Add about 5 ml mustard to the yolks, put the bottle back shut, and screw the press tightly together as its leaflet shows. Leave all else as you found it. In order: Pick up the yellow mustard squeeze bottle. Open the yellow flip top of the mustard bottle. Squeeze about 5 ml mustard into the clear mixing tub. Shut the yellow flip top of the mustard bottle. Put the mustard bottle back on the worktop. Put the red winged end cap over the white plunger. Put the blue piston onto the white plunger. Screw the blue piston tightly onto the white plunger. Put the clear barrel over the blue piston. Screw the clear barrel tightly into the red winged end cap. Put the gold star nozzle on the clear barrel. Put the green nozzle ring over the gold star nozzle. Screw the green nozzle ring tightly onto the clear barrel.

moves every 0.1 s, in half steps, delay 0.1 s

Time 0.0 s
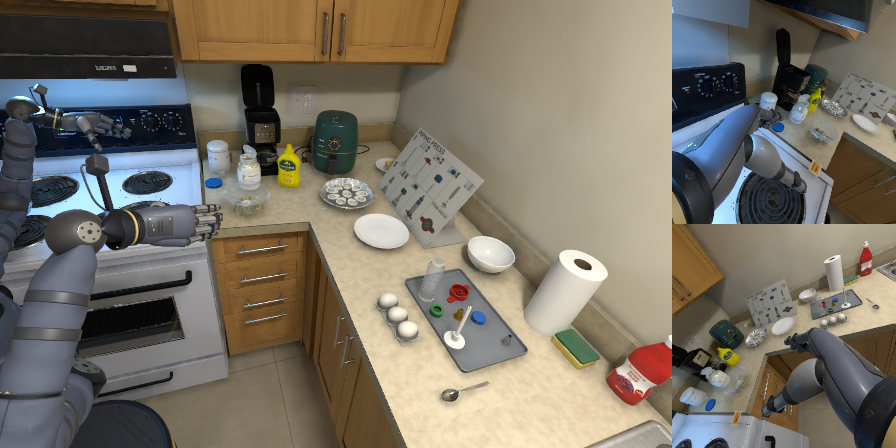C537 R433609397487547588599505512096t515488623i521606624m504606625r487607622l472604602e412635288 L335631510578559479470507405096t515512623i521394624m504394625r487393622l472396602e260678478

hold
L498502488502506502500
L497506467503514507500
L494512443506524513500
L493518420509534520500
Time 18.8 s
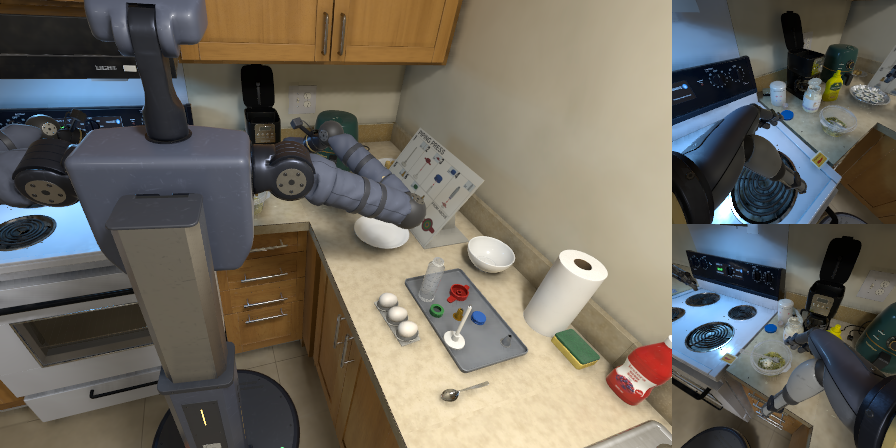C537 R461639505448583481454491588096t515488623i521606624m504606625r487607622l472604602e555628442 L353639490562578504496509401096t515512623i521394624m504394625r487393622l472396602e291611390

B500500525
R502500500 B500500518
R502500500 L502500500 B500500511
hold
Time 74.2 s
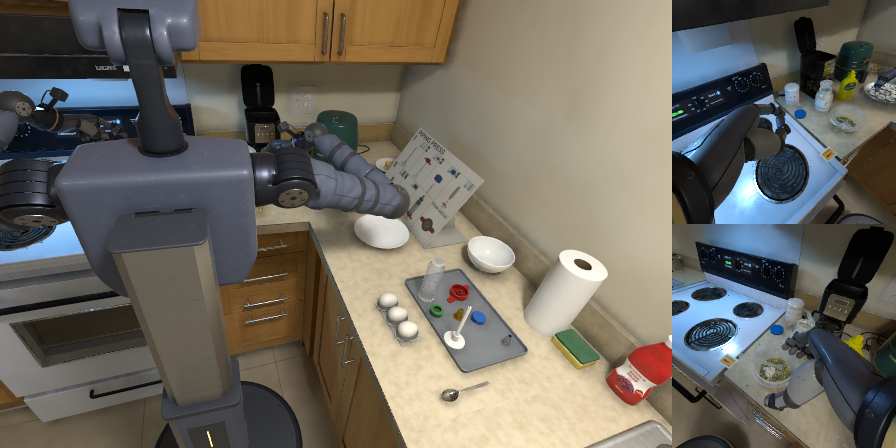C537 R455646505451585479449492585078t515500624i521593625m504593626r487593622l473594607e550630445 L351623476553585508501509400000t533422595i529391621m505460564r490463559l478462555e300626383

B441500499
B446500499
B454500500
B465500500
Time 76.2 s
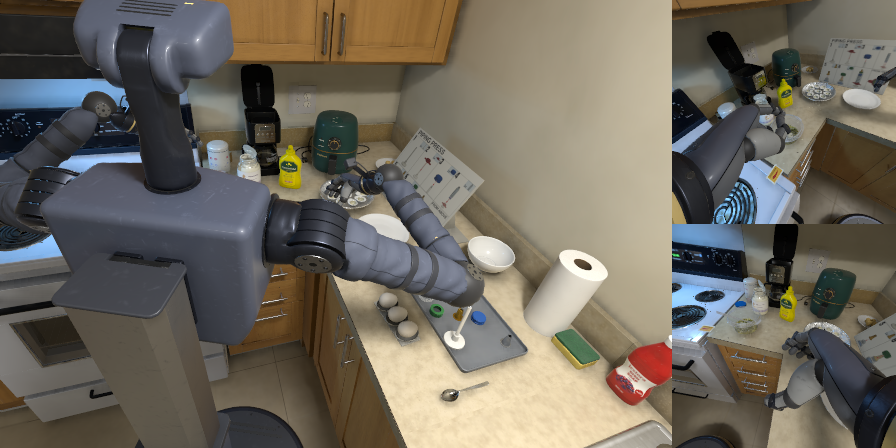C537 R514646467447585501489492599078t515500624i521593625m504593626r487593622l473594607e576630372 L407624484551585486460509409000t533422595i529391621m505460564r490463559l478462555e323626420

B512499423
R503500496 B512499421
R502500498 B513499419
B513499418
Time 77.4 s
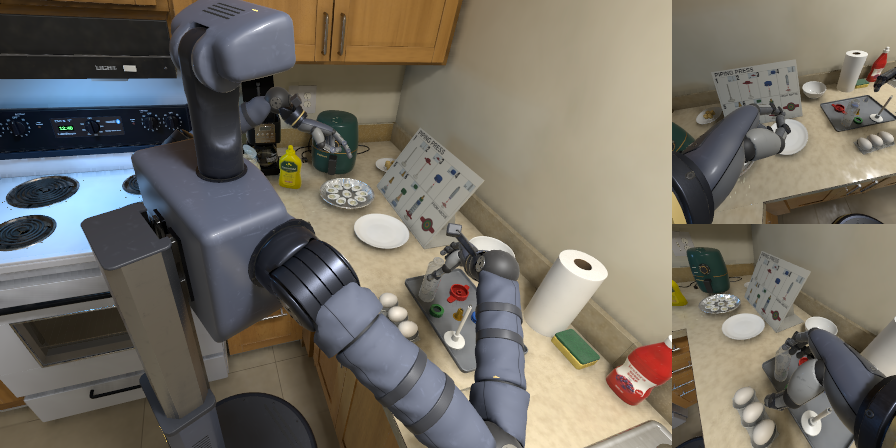C537 R579646403462585537559492580078t515500624i521593625m504593626r487593622l473594607e559630292 L512623488528585455408509461000t533422595i529391621m505460564r490463559l478462555e406626499

B511499428
B511499432
B510499437
B509499441
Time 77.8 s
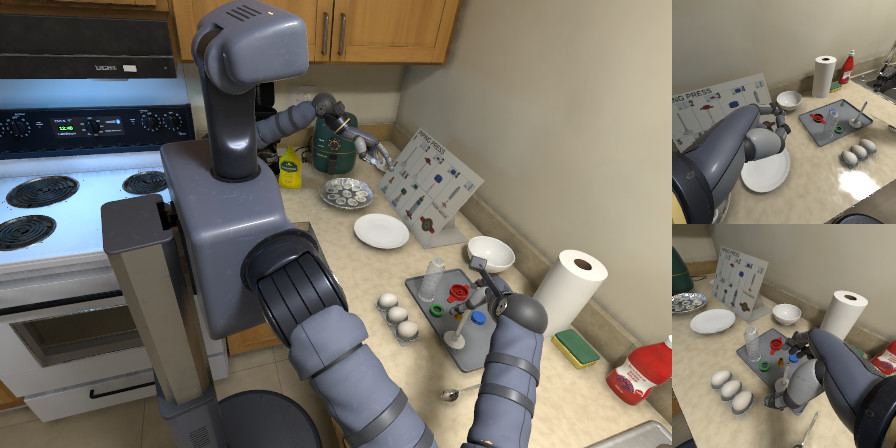C537 R586646378470585544574492566078t515500624i521593625m504593626r487593622l473594607e544630273 L539623475518585450402509481000t533422595i529391621m505460564r490463559l478462555e438626508

B509499446
B508499451
R500500502 L498500502 B507499457
B505499462
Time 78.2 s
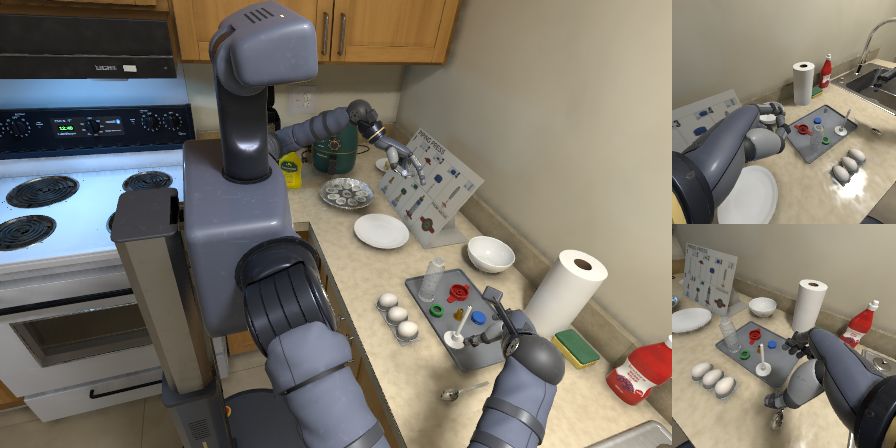C537 R589646359477585548584492554078t515500624i521593625m504593626r487593622l473594607e531630262 L557623462510585448400509496000t533422595i529391621m505460564r490463559l478462555e462626510

B505499469
B504499475
B503499481
B502499487
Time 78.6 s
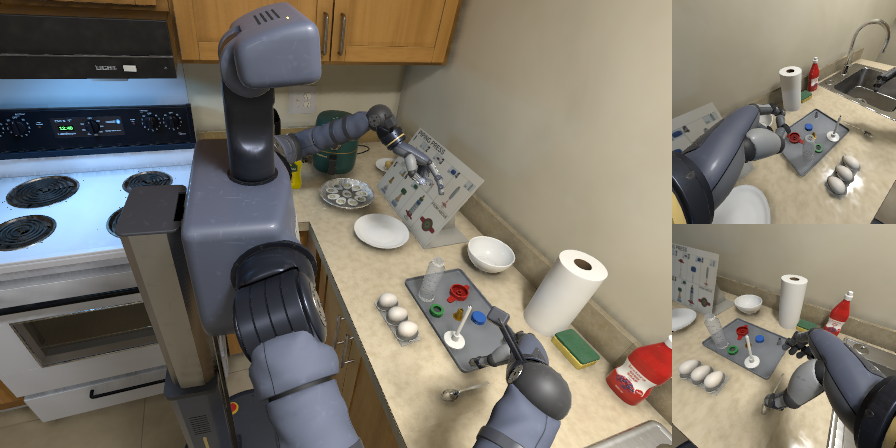C537 R589646349481585550588492547078t515500624i521593625m504593626r487593622l473594607e524630257 L565623455505585447400509504000t533422595i529391621m505460564r490463559l478462555e475626510

R500498502 L498498502 B501499494
hold
L498500502
R498500502
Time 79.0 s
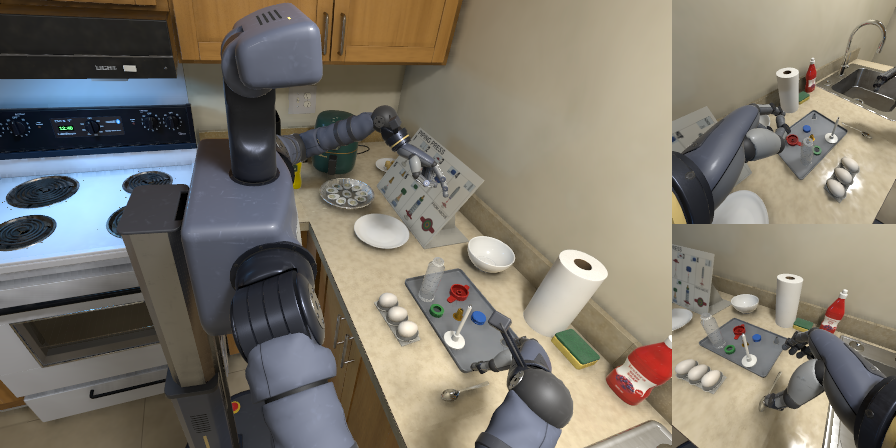C537 R589646348482585550588492546078t515500624i521593625m504593626r487593622l473594607e523630257 L566623454505585447401509505000t533422595i529391621m505460564r490463559l478462555e476626510

hold
hold
B500500500
R509500505500498500500t500505500i500495500m500495500r500496500l500496502 L508508503
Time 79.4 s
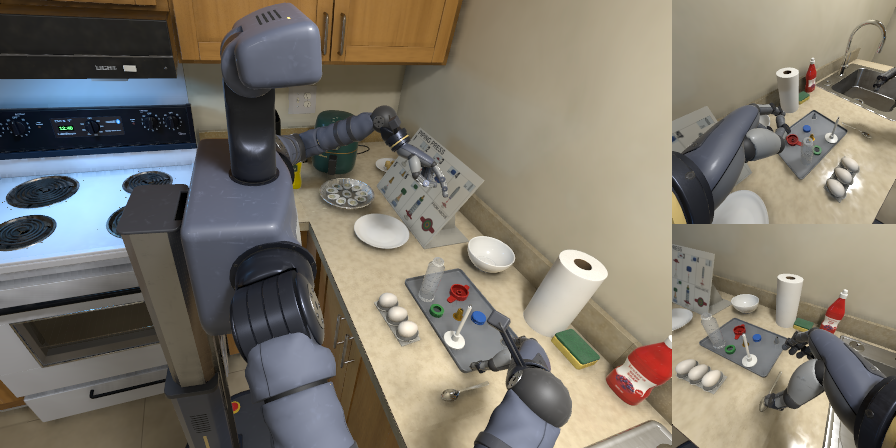C537 R589646348482585550588492546078t515500624i521593625m504593626r487593622l473594607e523630257 L566623454505585447401509505000t533422595i529391621m505460564r490463559l478462555e476626510

R524498516500494498500 L521520507500502498500
R544498531500488498500t500505500i500495500r500496500 L543538512
R566500544500484498500i500499500m500500499r500496500l500498501 L562556519503502496500
R577500554501482496500t500509500i500496500m500498499 L574564523503502494500
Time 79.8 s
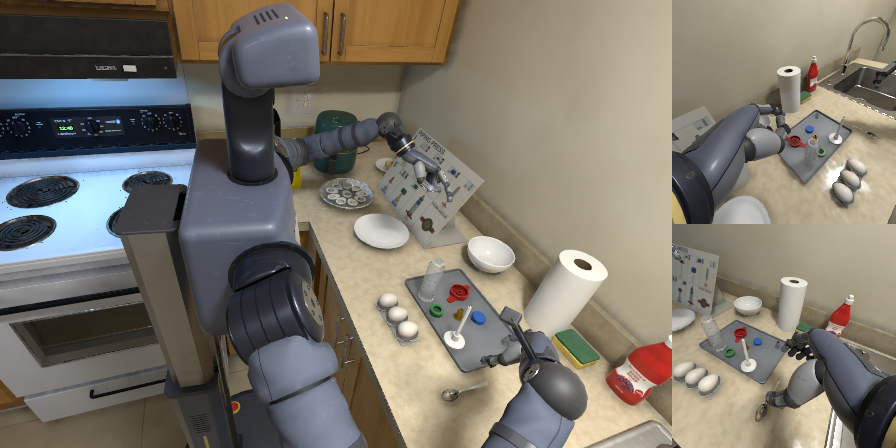C537 R598646354479585549584490553068t515505624i521588625m504589625r488589622l472590609e533636266 L575631456506585448401511507000t533422595i529391621m505460564r490463559l478462555e481631507

R577498554499482494500t500504500i500498500m500499500 L574566523503502496500
R575496553499482494500t500510500i500494500m500496500l500499500 L562558519503502496500
R573496551501480494500t500497500i500501500m500499500l500501500 L546544515503502496500
R566496546501482496500i500501500m500499500 L529528508503500496500
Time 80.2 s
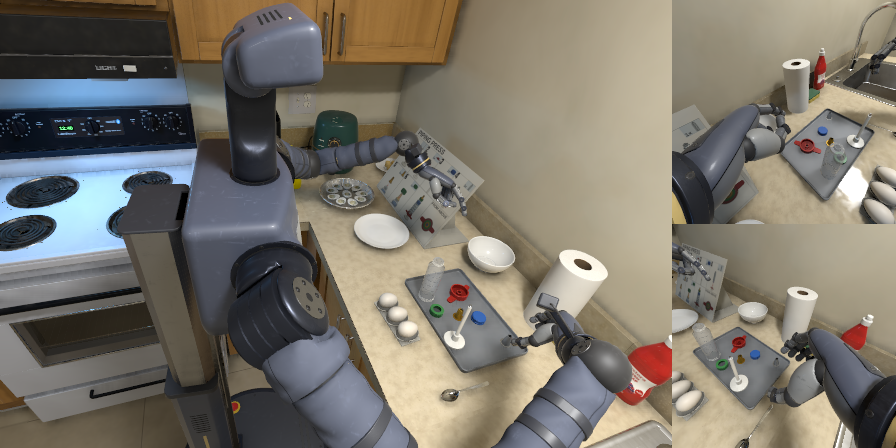C537 R615646366474585545575488565057t516513624i521584625m504586625r488587622l473587610e550637285 L589644461506586449401513509000t533422595i529391621m505460564r490463559l478462555e489636502

R551496536501488496500l499504499
R531498521501494496500l499502499
R511498508
Rl500499500
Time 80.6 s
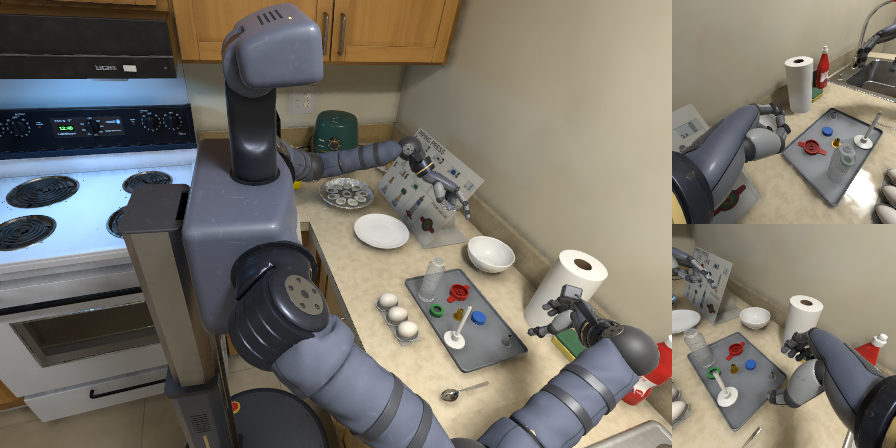C537 R623645372473586544570486570064t515508624i521586625m504586625r488587622l472590609e556635294 L590645461508586449401514509000t533422595i529391621m505460564r490463559l478462555e489637501

R498500498
hold
hold
hold
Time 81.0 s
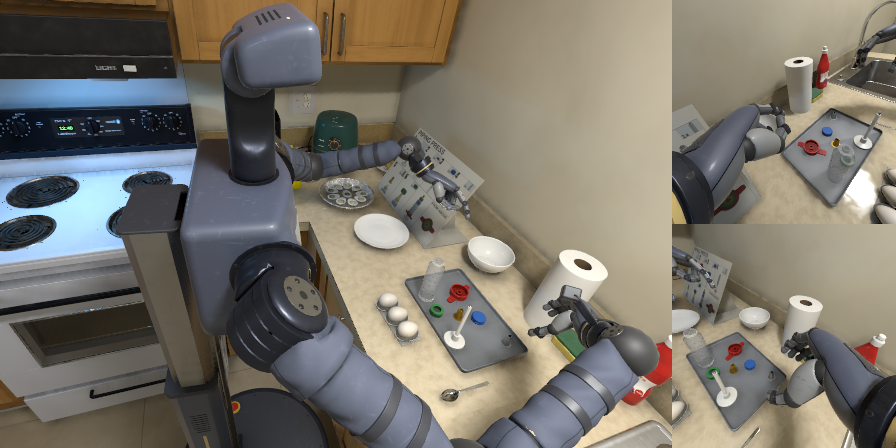C537 R623645371473586544570486570064t515507624i521586625m504586625r488587622l472589609e556635294 L590645461508586449401514509000t533422595i529391621m505460564r490463559l478462555e489637501

hold
L500500500
hold
hold
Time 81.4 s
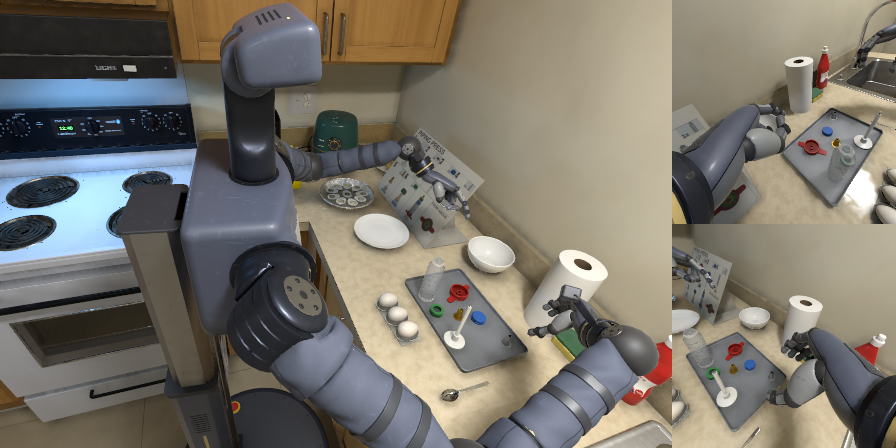C537 R622645371474586544570486570064t515507624i521586625m504586625r488587622l472589609e556635293 L590645461508586449401514509000t533422595i529391621m505460564r490463559l478462555e489637501

hold
hold
hold
hold
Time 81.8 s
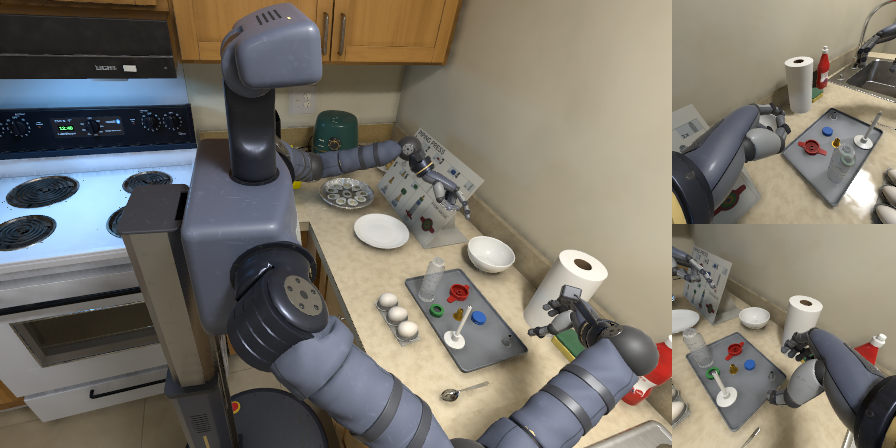C537 R623645371474586544570486570064t515507624i521586625m504586625r488587622l472589609e556635293 L590645461508586449401514509000t533422595i529391621m505460564r490463559l478462555e490637501

hold
hold
hold
hold
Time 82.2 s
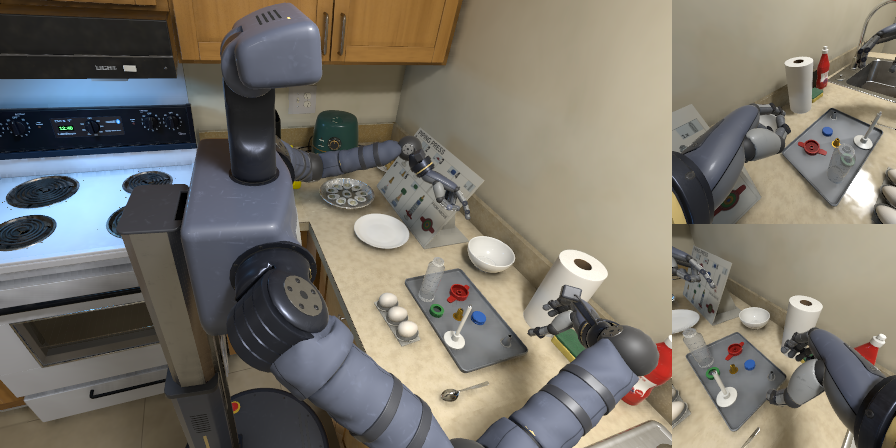C537 R623645371474586544570486570064t515507624i521586625m504586625r488587622l472589609e556635293 L590645461508586449401514509000t533422595i529391621m505460564r490463559l478462555e490637501

hold
hold
hold
hold
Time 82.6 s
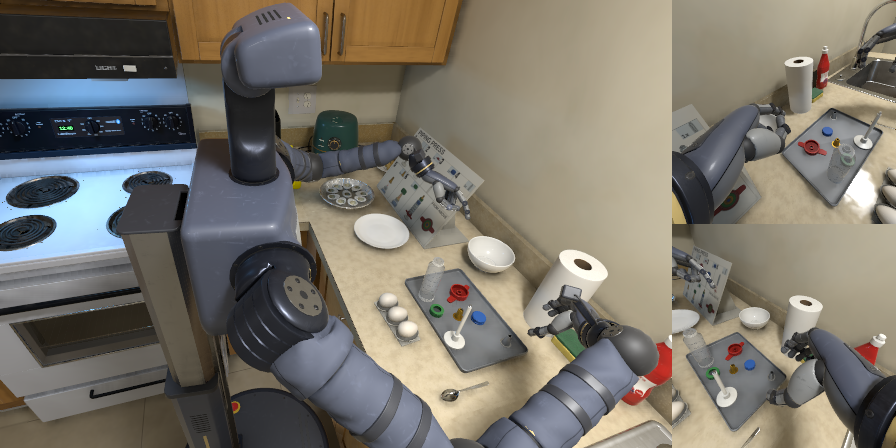C537 R623645371474586544570486570064t515507624i521586625m504586625r488587622l472589609e556635293 L590645461508586449401514509000t533422595i529391621m505460564r490463559l478462555e490637501

hold
hold
hold
hold
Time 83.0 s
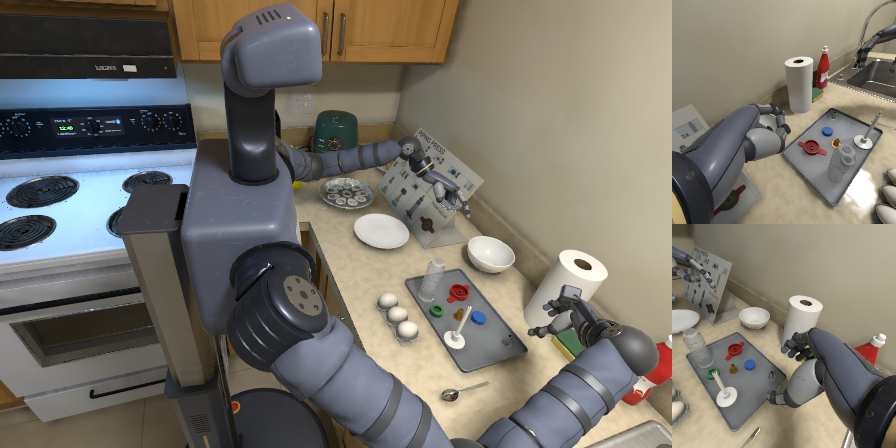C537 R623645371474586544570486570064t515507624i521586625m504586625r488587622l472589609e556635293 L590645461508586449401514509000t533422595i529391621m505460564r490463559l478462555e490637501

hold
hold
hold
hold
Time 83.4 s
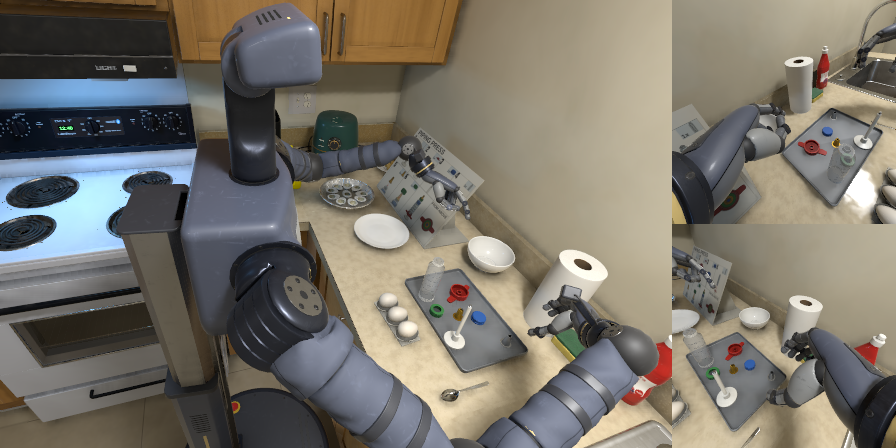C537 R623645371474586544570486570064t515507624i521586625m504586625r488587622l472589609e556635293 L590645461508586449401514509000t533422595i529391621m505460564r490463559l478462555e490637501

hold
hold
hold
hold
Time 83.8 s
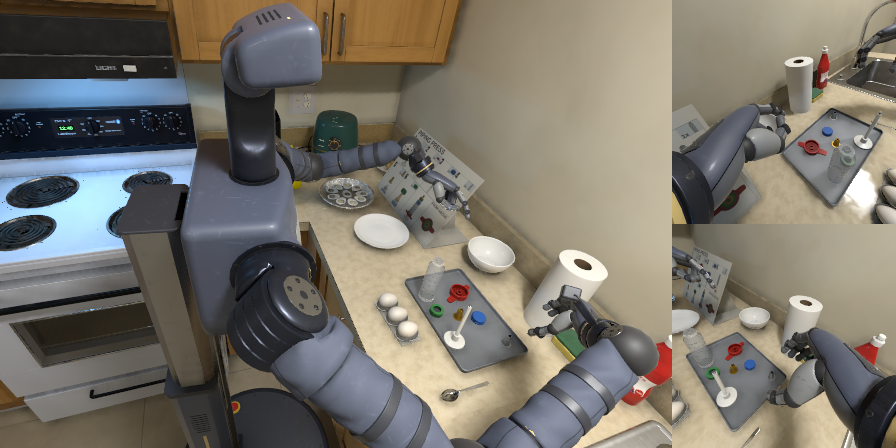C537 R623645371474586544570486570064t515507624i521586625m504586625r488587622l472589609e556635293 L590645461508586449401514509000t533422595i529391621m505460564r490463559l478462555e490637501

hold
hold
hold
hold
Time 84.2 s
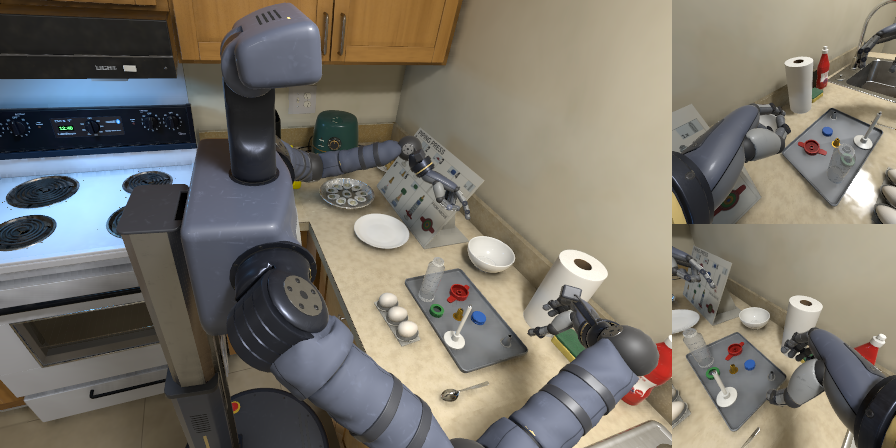C537 R623645371474586544570486570064t515507624i521586625m504586625r488587622l472589609e556635293 L590645461508586449401514509000t533422595i529391621m505460564r490463559l478462555e490637501

hold
hold
hold
hold
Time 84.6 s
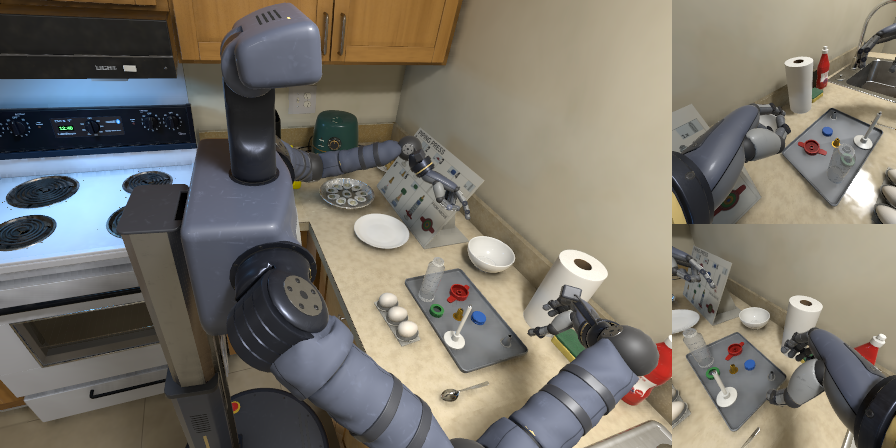C537 R623645371474586544570486570064t515507624i521586625m504586625r488587622l472589609e556635293 L590645461508586449401514509000t533422595i529391621m505460564r490463559l478462555e490637501

hold
hold
hold
hold
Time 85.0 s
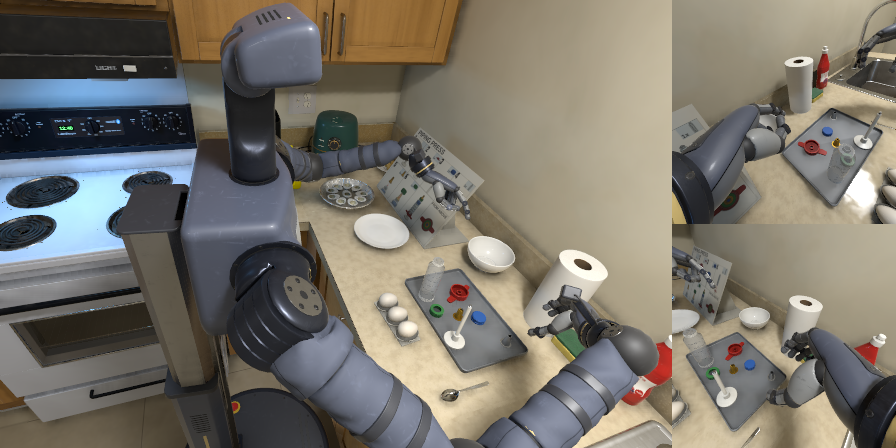C537 R623645371474586544570486570064t515507624i521586625m504586625r488587622l472589609e556635293 L590645461508586449401514509000t533422595i529391621m505460564r490463559l478462555e490637501

hold
hold
hold
hold
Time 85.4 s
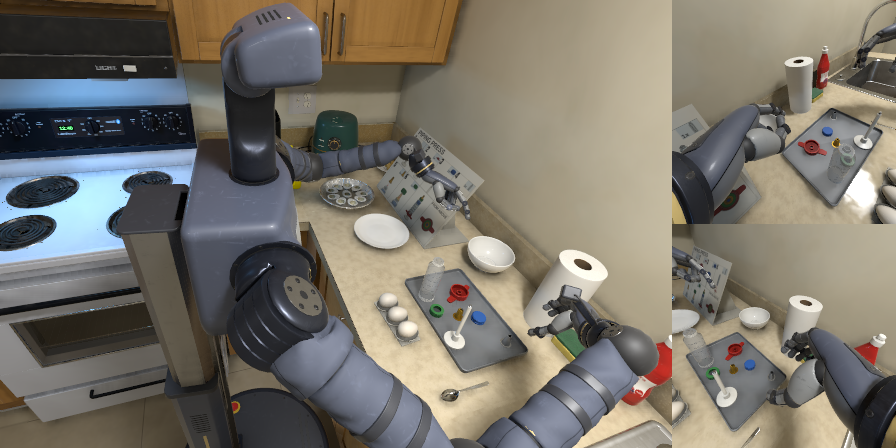C537 R623645371474586544570486570064t515507624i521586625m504586625r488587622l472589609e556635293 L590645461508586449401514509000t533422595i529391621m505460564r490463559l478462555e490637501

hold
hold
hold
hold
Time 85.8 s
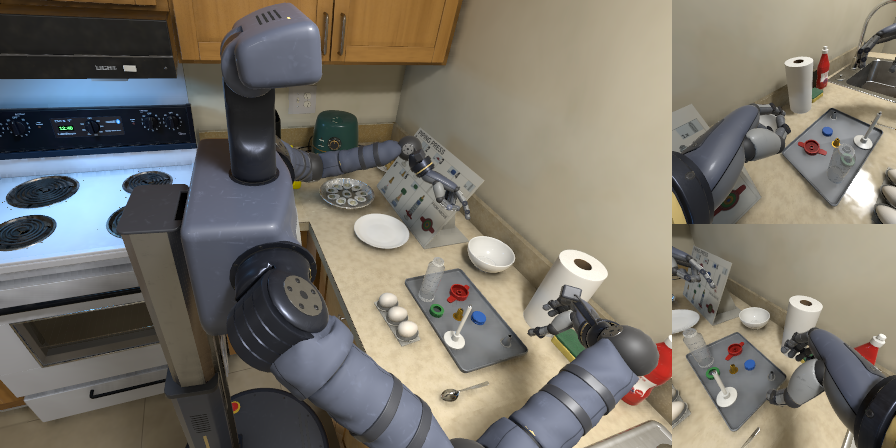C537 R623645371474586544570486570064t515507624i521586625m504586625r488587622l472589609e556635293 L590645461508586449401514509000t533422595i529391621m505460564r490463559l478462555e490637501

hold
hold
hold
hold
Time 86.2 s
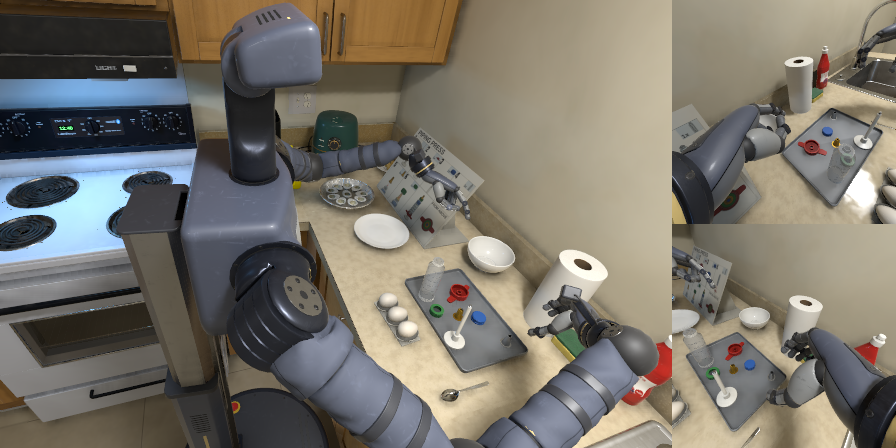C537 R623645371474586544570486570064t515507624i521586625m504586625r488587622l472589609e556635293 L590645461508586449401514509000t533422595i529391621m505460564r490463559l478462555e490637501

hold
hold
hold
hold
